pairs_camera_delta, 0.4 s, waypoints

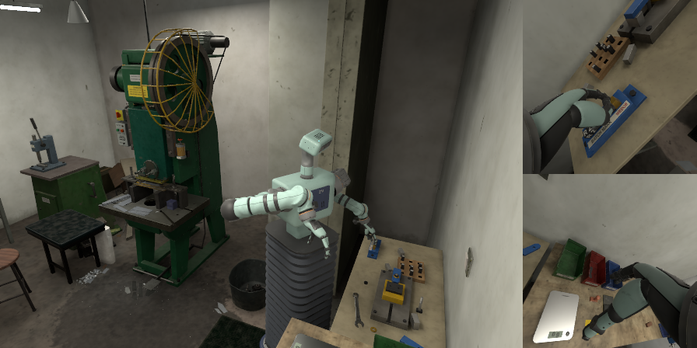R 210 277 1230, 1 93 36, 55 30 -78, 81, tips 13 -10 103, 18 89 104, 3 90 105. L 658 410 2075, -15 88 44, -87 -34 37, 0, tips 28 -66 79, 24 -93 102, 5 -33 54. Base. Camera 2083, 0 -93 -37

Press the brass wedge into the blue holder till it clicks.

R: position x=-2 y=+0 z=+0 | L: position x=-3 y=+17 z=+7 thumb thumb_x=+0 thumb_y=+0 thumb_z=+0 index index_x=+0 index_y=+0 index_z=+0 middle middle_x=+0 middle_y=+0 middle_z=+0 | base forward=+0 left=+0 turn_left=+0.0
